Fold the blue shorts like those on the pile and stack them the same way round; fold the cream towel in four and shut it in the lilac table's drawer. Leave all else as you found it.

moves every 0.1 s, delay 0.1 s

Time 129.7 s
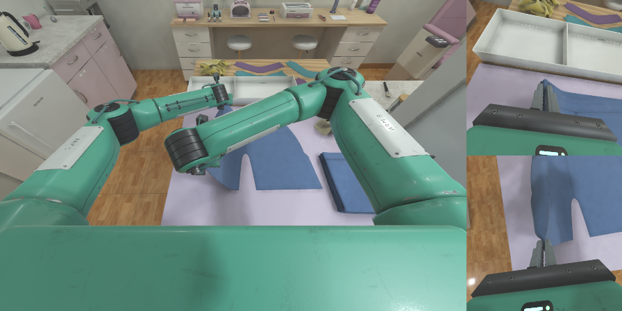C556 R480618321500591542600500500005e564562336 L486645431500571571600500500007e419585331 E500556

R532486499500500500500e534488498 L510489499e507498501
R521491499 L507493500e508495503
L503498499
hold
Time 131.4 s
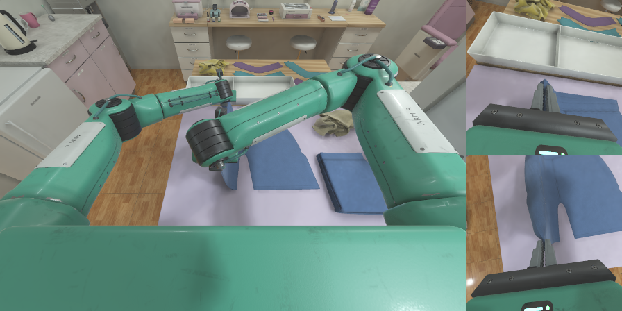C556 R490614321501591542600499500005e575558335 L490642432500571571600499500007e423583332 E500556

B500445500
B500440500
B500440501
L498499500 B500443501
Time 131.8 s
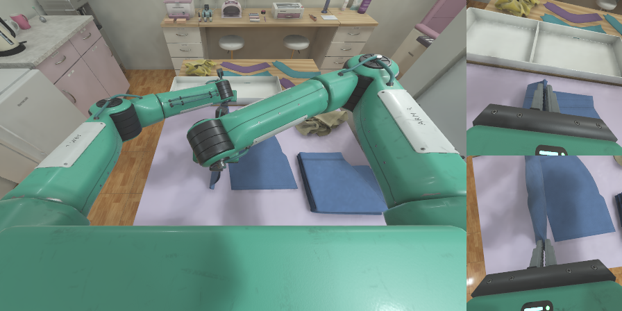C556 R488614321500591542600500500005e572558335 L488642431500571571600500500007e420583332 E500556

B500450500
B500459500
B500472500
B500486500
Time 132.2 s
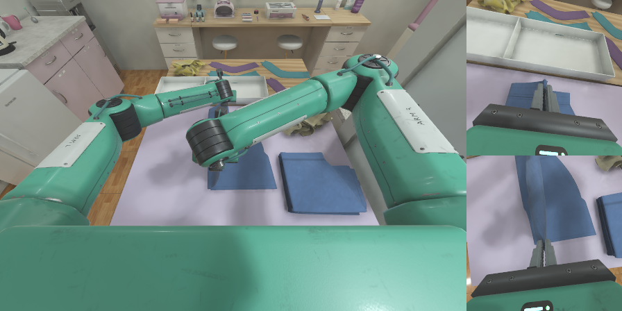C556 R488614321499591542600501500005e571559335 L488642432499571571600500500007e419583332 E500556

hold
hold
hold
hold
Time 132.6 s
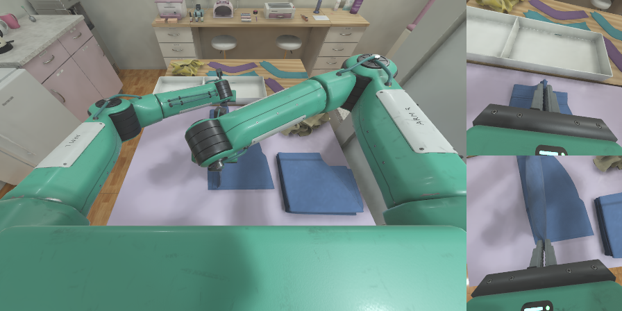C556 R489614321500591542600500500005e573558335 L489642432500571571600500500007e422583332 E500556

hold
hold
hold
hold
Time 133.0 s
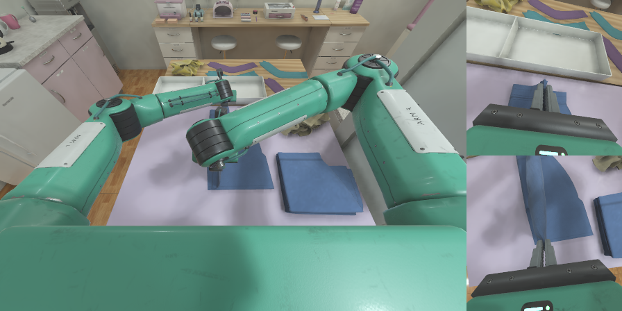C556 R489614321500591542600500500005e572558335 L488642432500571571600500500007e421583332 E500556

hold
hold
hold
hold
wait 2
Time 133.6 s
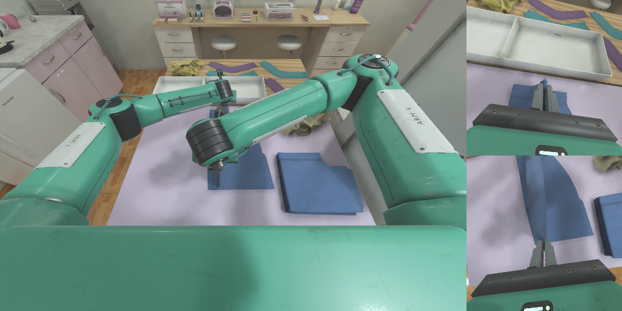C556 R489614321500591542600500500005e573558335 L488642432500571571600500500007e421583332 E500556

hold
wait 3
R507509499500500502500 L504502499500500502500
R513519499500500505500 L507506499500500505500
R517523500500500506500 L509509499500500506500
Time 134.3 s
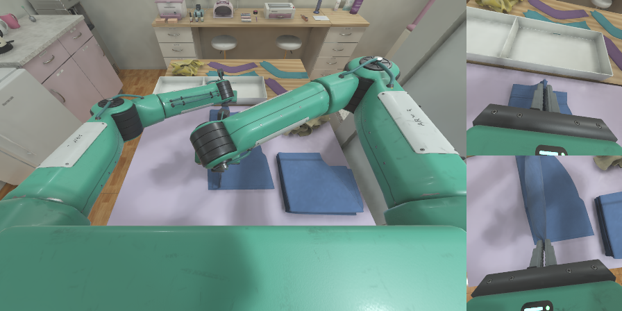C556 R491619322497591542600503500005e578561335 L490643432498571570600503500007e424583332 E500556

R518523500500500506500 L509508499500500506500
R518522499500500506500 L506508499501500506500
R517521499500500506500 L506508499501500506500
R518520499500500505500 L506508500500500506500
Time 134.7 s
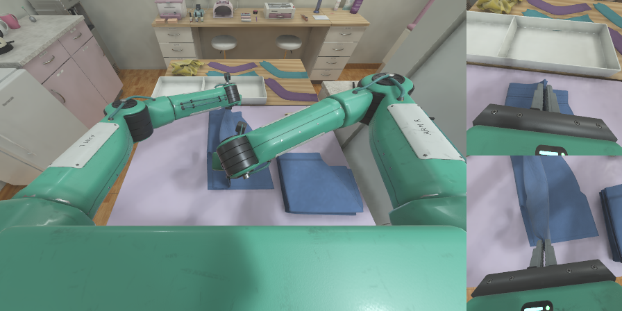C556 R498628322489590542599512500005e590569331 L493647432491570571599512500007e431585332 E500556

R519520500500500505500 L506508500500500505500
R519520499500500506500 L506508499500500505500
R519519499500501506500 L505508499500500506500
R520518499500501506500 L505507500501501506500
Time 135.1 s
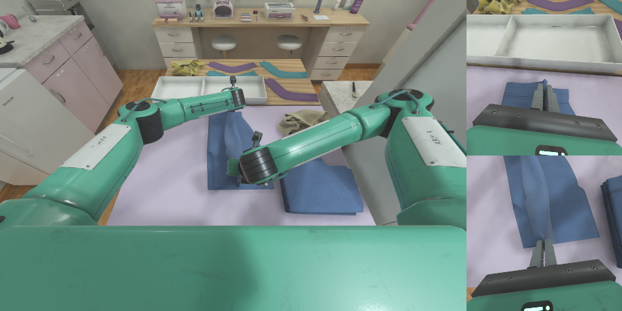C556 R507637322482589542598521500005e604575325 L495652432485570570598520500006e438586332 E500556

R520518500500500506500 L504508500501500506500
R520519500500500506500 L504508500500500506500
R519519500500500506500 L505507500500500505500
R519519500500500506500 L503508500500500505500
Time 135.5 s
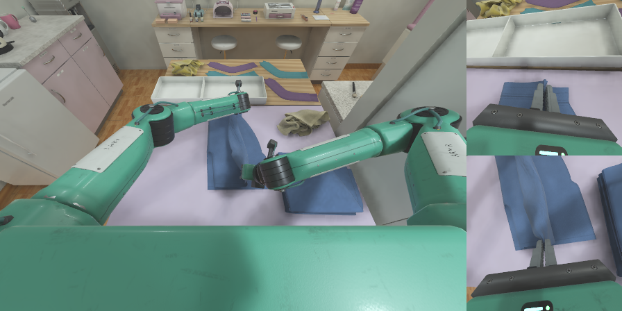C556 R515646323474587542596529500005e619580315 L497655433480568571596529500006e446588331 E500556

R520519500500500505500 L503508499500500506500
R520518500501500505500 L503508499501500506500
R519518499500500506500 L503507499501500505500
R519519499500500506500 L502507499500500506500
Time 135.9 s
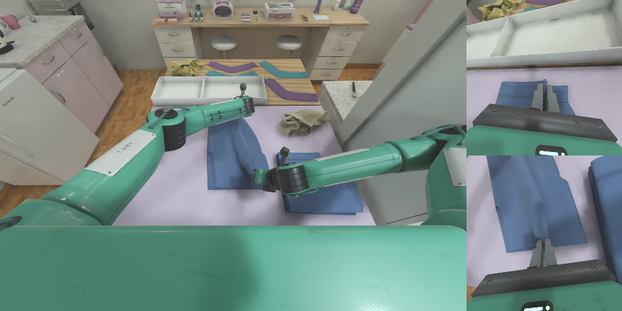C556 R522652323468585543594535500005e629583306 L499660433474566571593537500006e455591329 E500556

R499499499500500500500 L500495497500500498500
L498492497
hold
R500500500
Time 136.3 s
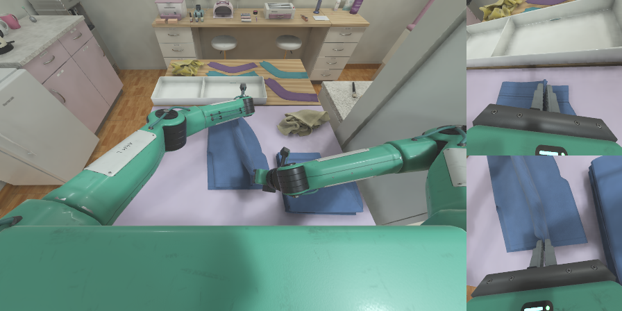C556 R522652323468585543594535500005e629583306 L499659433475566570594535500006e454591329 E500556

hold
hold
hold
hold
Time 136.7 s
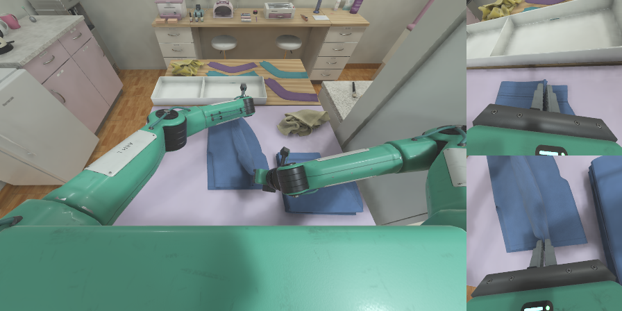C556 R522652323468585543594535500005e629583306 L499659433475566570594535500006e453591329 E500556

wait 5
R499499499e496488508
Re491475516
Re487468520
Re484469519
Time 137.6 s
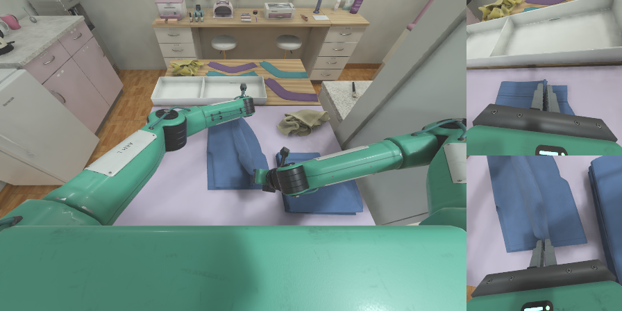C556 R522652323468585543594535500005e625574311 L499659433475566570594535500006e453591329 E500556

Re485468518
Re483468517
Re480467517
Re481472515
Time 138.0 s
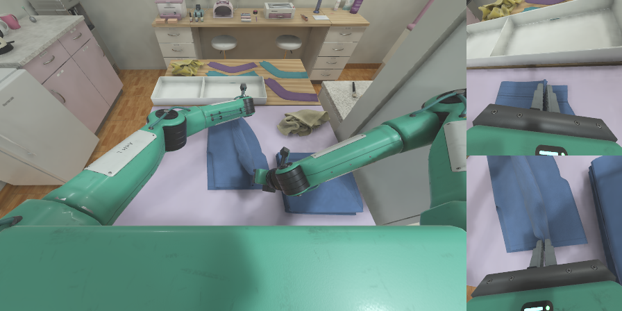C556 R522652323468585543594535500005e618561319 L499659433475566570594535500006e453590329 E500556

Re487484508
hold
hold
hold
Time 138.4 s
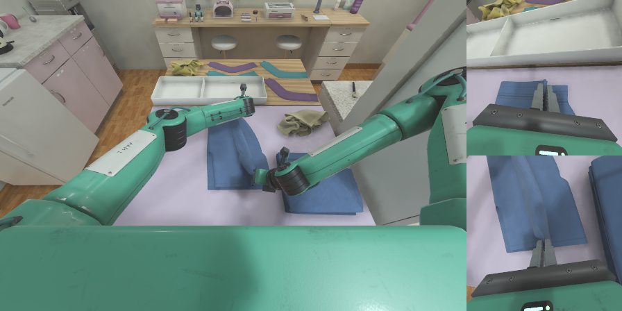C556 R522652323468585542594535500005e615557321 L499659433475566570594535500006e453590329 E500556

hold
hold
R485490499499499498500e489499507 L489493499500500498500
R471481499497499495500e478500514 L480488499500501495500
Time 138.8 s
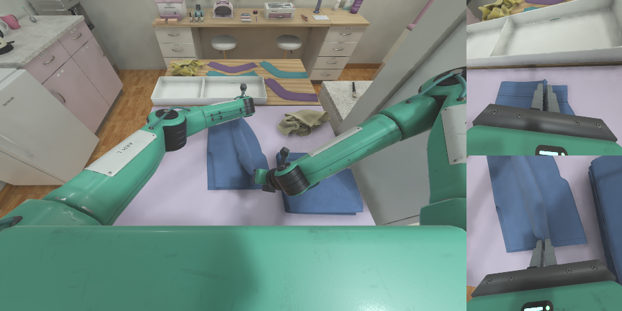C556 R519651323469585542594534500005e612558322 L497659433476567570594534500006e450590330 E500556

R464478498496499493500 L474485500500500493500
R464478498496498494500 L475486499500500493500
R466477499496498494500e462483515 L477485499501500494500
R467477499496499494500e462482513 L478485499501500494500
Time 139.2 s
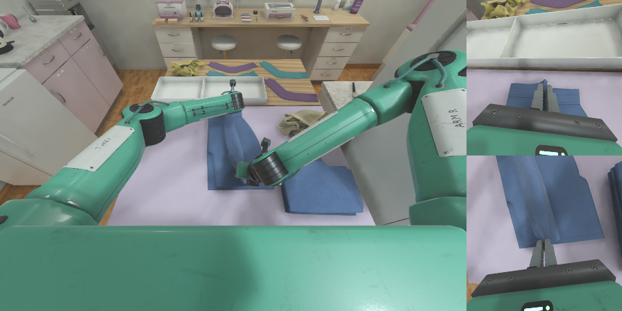C556 R506642323477590536597525500005e597552329 L488653433482568571597525500006e434587332 E500556

R467477498496499494500 L478485500500500494500
R466477498496499494500 L477485500500501494500
R465477498497499495500 L477487498500501494500
R465475499498499495500 L478485499500500494500
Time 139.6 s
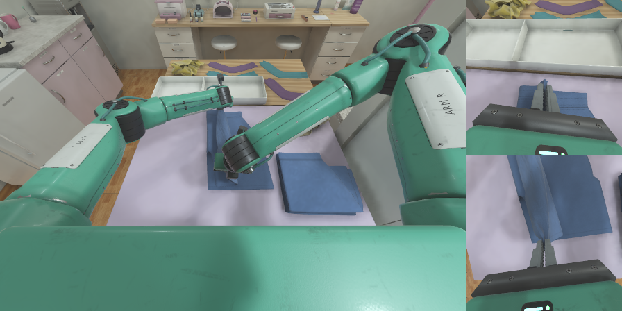C556 R491632322484594530599516500005e579543333 L478647433489569571599516499006e420584331 E500556

R465475498498500494500 L480484499500500494500
R466475498497500494500 L481484499500500494500
R466475499497500495500 L480484499500500495500
R466474499498500495500 L480485499500500495500
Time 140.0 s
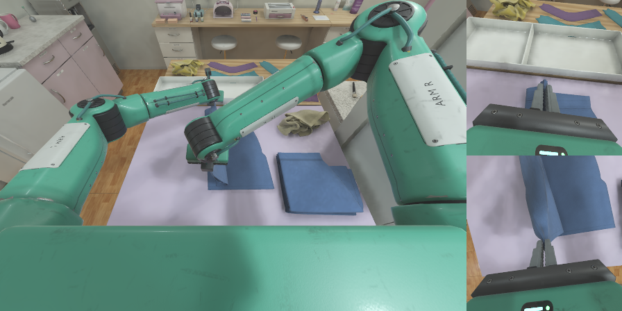C556 R476621322493596527600508500005e563536334 L470640433495570571600508499006e409581329 E500556

R466474498498499494500 L480485499500500494500
R466477498498499495500 L479486499500500494500
R463488499498500497500 L474496499
R460500499498500499500e462507495 L469506500500500499500
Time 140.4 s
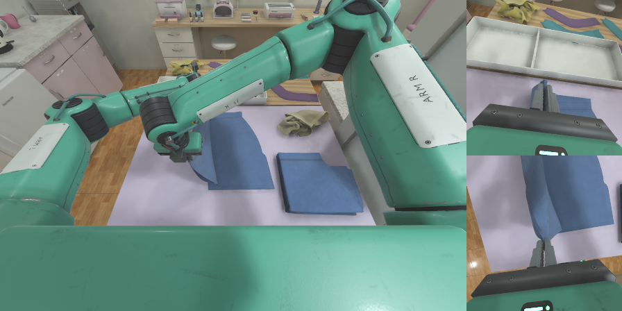C556 R460613322500597523600500501005e547533332 L460636433500570571600501499006e399579326 E500556

R458507499498500500500e461511494 L466512500
R462506499498500501500 L469510499
R488499498 L490502499
R517492498 L514493499
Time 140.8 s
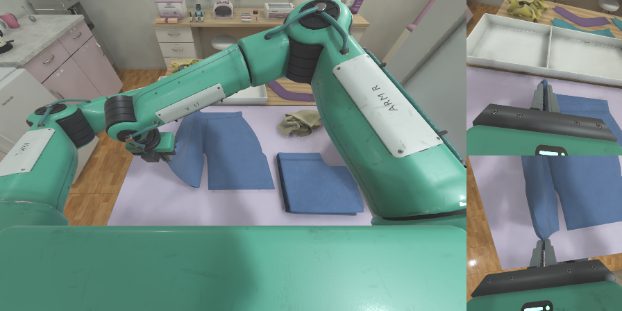C556 R447615322500598521600499500005e535536329 L449640433501571571600500499006e394581323 E500556

R532489499 L528488499
R533489500 L529488499e517496509
R530490499 L524490499e517496509
R526490499 L520491499e516496508
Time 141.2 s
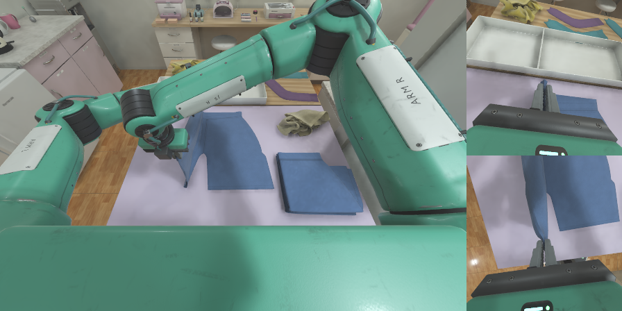C556 R459611322499598521600501501005e546532331 L459636433500571571600500499006e398579326 E500556

R516493499 L513494499
R507497498
hold
hold
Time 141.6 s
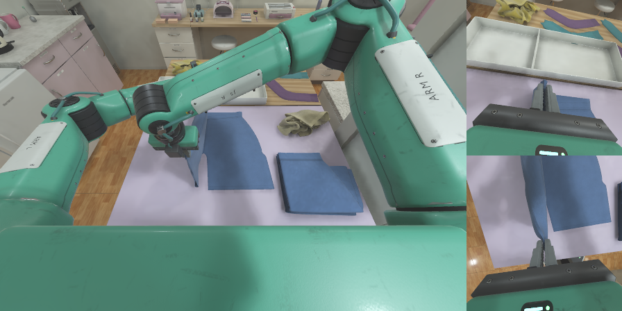C556 R463609322499598521600500501005e550531332 L462635433500571571600500499006e400578327 E500556

L501498499
R501499499
hold
hold
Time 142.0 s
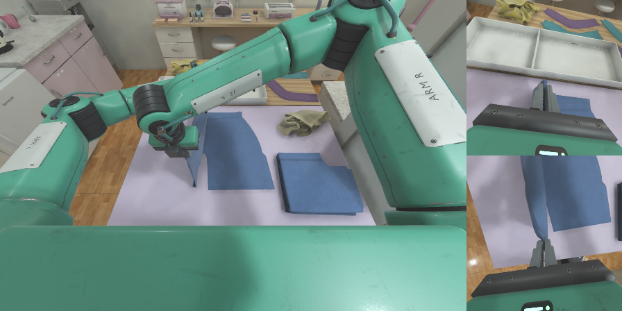C556 R463610322500598521600500501005e550531332 L463635433500571571600500499006e400578327 E500556

hold
hold
hold
hold
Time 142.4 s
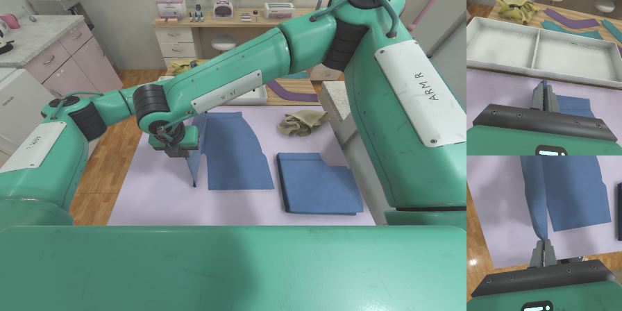C556 R463610322500598521600500501005e550531332 L463635433500571571600500499006e400578327 E500556

hold
hold
hold
hold
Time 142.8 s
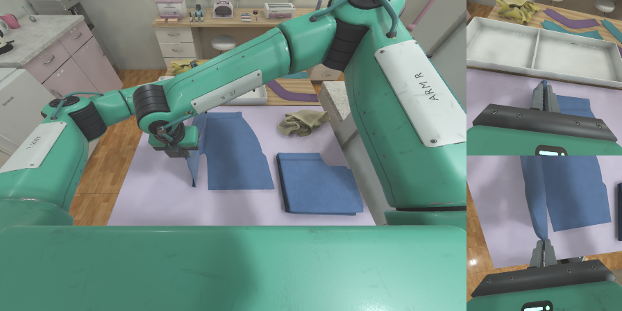C556 R463610322499598521600500501005e550531332 L463635433500571571600500499006e400578327 E500556

hold
hold
hold
hold
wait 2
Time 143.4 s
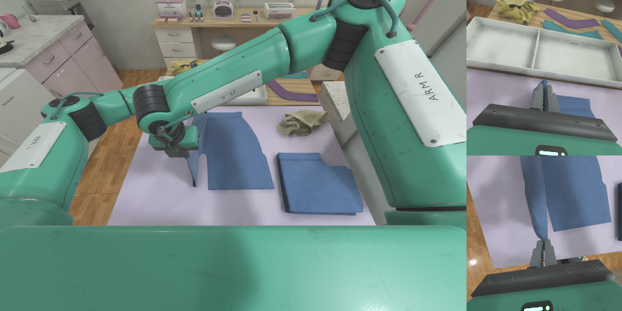C556 R463610322499598521600500501005e550531332 L463635433500571571600500499006e400578327 E500556

hold
hold
Re499494498
Re496481493
Re493473490
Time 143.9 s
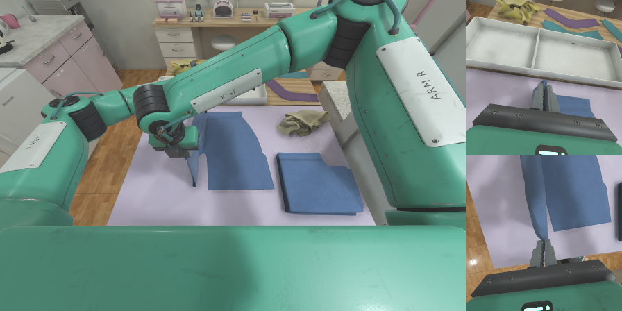C556 R463609322499598521600500501005e549527330 L463634433500571571600500499006e400578327 E500556

Re492471488
hold
Re498494497
hold
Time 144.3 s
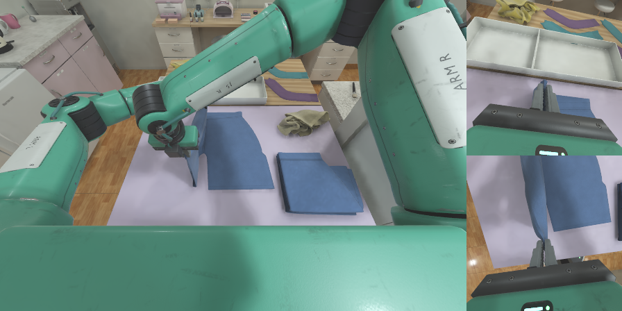C556 R463609322500598521600500501005e547518327 L463634433500571571600500499006e400578327 E500556

hold
hold
hold
R503499498 L502499499
R513499497500500501500 L509503499500500502500
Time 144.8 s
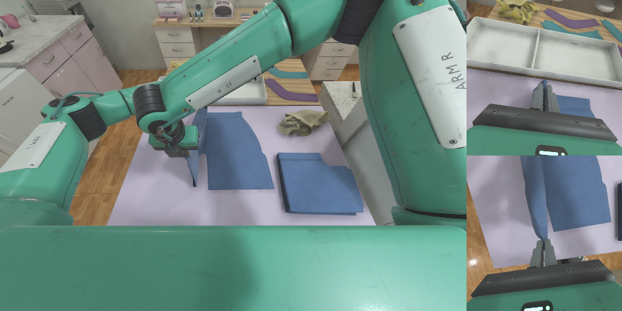C556 R464610322500598521600500501005e547518327 L463634433500571571600500499006e401578327 E500556

R524501497500500502500 L517506499500500504500
R529509497499500503500 L519508499501500505500
R528518498499500503500 L516508500501500506500
R525523498499500502500 L513509500500500506500
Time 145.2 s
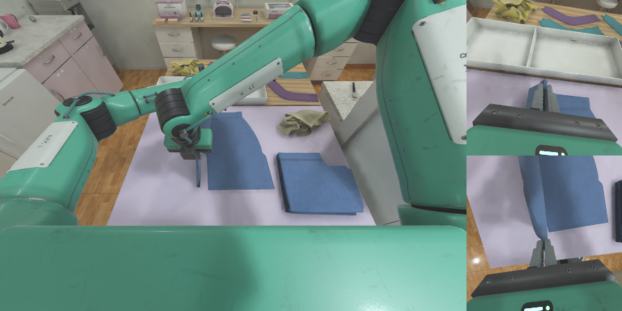C556 R474614322496598520600504501005e557519328 L469638433495570571600507499006e407580329 E500556

R524523498499500502500 L511509499500500505500
R524523499499500503500 L512509498501500505500
R525523499499500503500e523513504 L513508499501500506500
R525523498499500503500 L513509499500500506500
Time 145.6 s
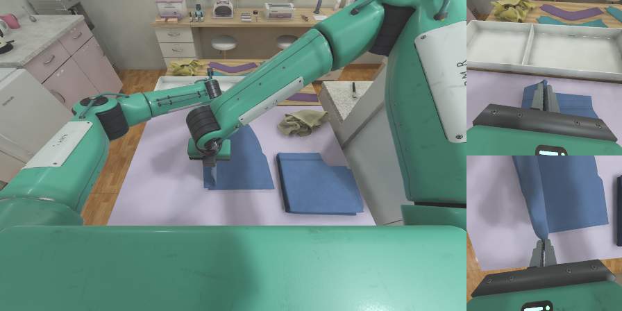C556 R484624322492598519600508501005e567525330 L474643433490570571599515499006e415581331 E500556

R525522498499500503500 L513509499500500506500
R525523499499500502500 L512509499501500505500
R525522500499500502500 L512509499501500505500
R524522499499500503500 L512509499500500505500
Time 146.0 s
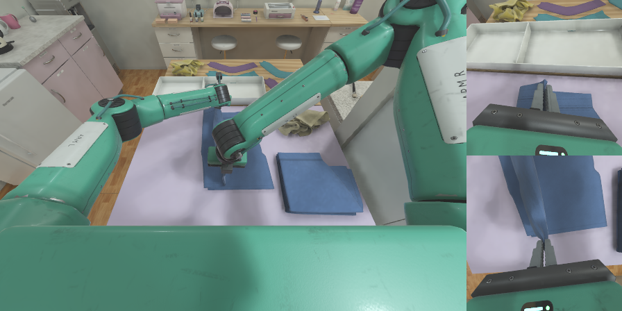C556 R495634322488598517599512501005e577531331 L479647433484568571597523499006e424584332 E500556

R524522499499500503500 L513510499500500505500
R525522498499500503500 L513510499500500505500
R525522499499500503500e525516496 L513511498501500505500
R524522499499500503500 L513511498501500506500
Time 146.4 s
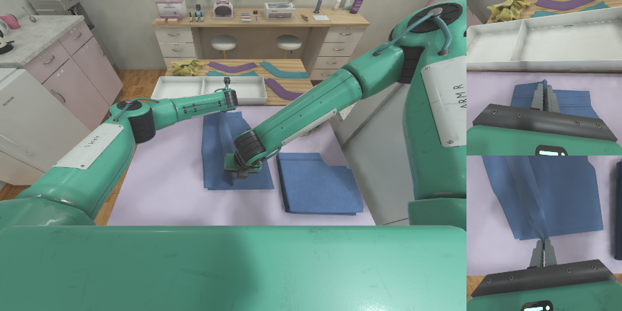C556 R505644322483597516599517500005e589539330 L485652433479567571595531500006e433586332 E500556

R523522498499500503500e533526494 L512511499500500506500
R524522498499500503500e539536490 L512509500500500505500
R525522499500500503500e541538486 L513510499501500505500
R525522499500500503500e543539482 L512512498501500505500
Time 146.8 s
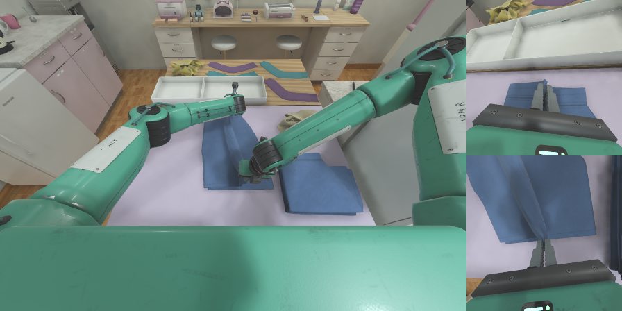C556 R515654322479597515598521501005e604552326 L490657433473565571592538500006e444589331 E500556

R524522499499500503500 L512510499500500505500
R524523498499500503500e536529478 L512510499500500505500
R522520499499500503500e532527477 L511509499501500504500
R514512498e518517485 L505505499501500503500
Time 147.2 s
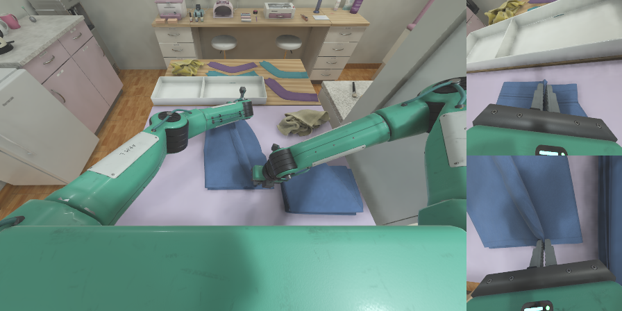C556 R526664322474596514597526500005e620565317 L496663433468563571589545500006e457593328 E500556

Re504504496 L501500499
L497499499
hold
hold
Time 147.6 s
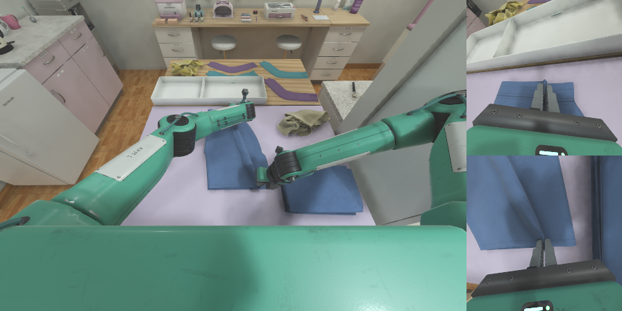C556 R527665322474595514596527500005e622566315 L496663433468563571589546500006e459593327 E500556

hold
hold
hold
R500500498500500498500 L502500499500500497500
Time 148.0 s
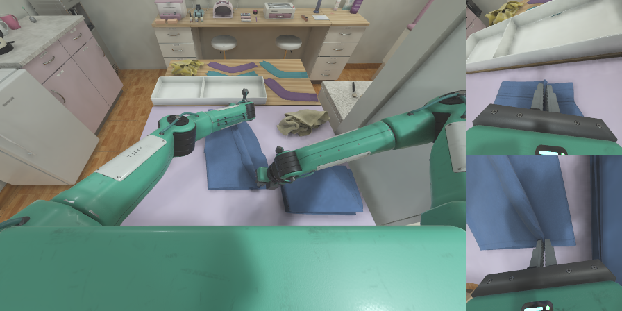C556 R527665322474595514596527500005e622566315 L496663433468563571589546500006e459593327 E500556

R502501498500500496510 L506500498500500494507
R503501498500500495508 L506500498500500493500
R502499499500500496511 L503499498500500494513
R502499500500500496500 L502499498500501495500
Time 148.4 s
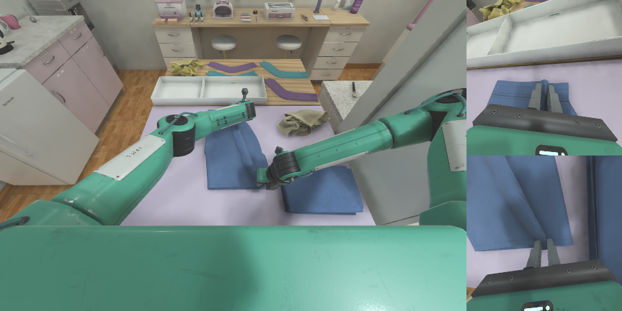C556 R529666322479597514598521500014e620566317 L499664433473565571592538500026e458594327 E500556

R504499500500499496500 L503498498500501495500
R509500500499499493500e498501501 L509499498500500494500
R514500500498500491500e500504499 L515499498500500493500
R516500500497500490500e498501501 L518499497500500492500
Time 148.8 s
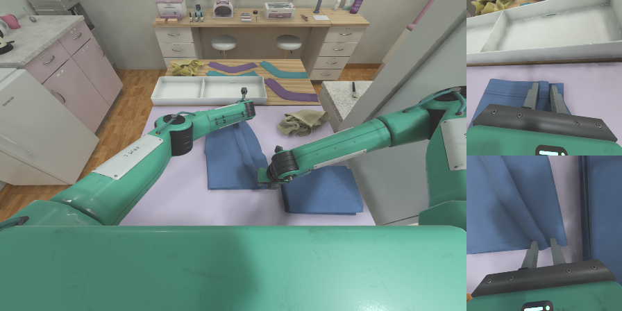C556 R533666322488599513599512500026e620566317 L503664433479567571595530499026e459594327 E500556

R517499500498500490500 L517499498500500492500
R516499500498500490500 L517499498500500492500
R514498501498500490503 L516497497500500492504
R506489508497500493500 L511489494499500493500
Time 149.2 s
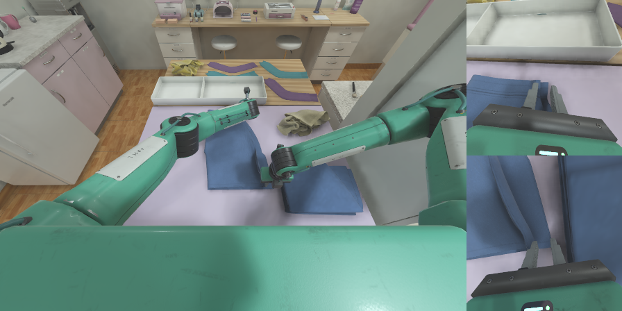C556 R540666323503600509600497500029e618564318 L511664433487570571598519500030e462594326 E500556

R497479515497500496504 L506481491498500494503
R493475518497500498500 L502477489497500494500
R492474518497500499504 L502477488497500494504
R493474519498500499500 L502476489497499494500e482488507
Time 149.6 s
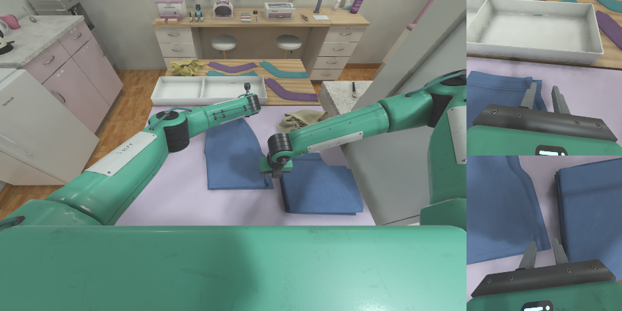C556 R539656330506600504600494500037e615556320 L514655429493573568600510499037e452590329 E500556

R493474519498500499503 L504477488497500494503
R493474519497500499500 L504477489497500495500
R492476517497500499500 L502479489497500495500
R495485510e494490503 L501486493
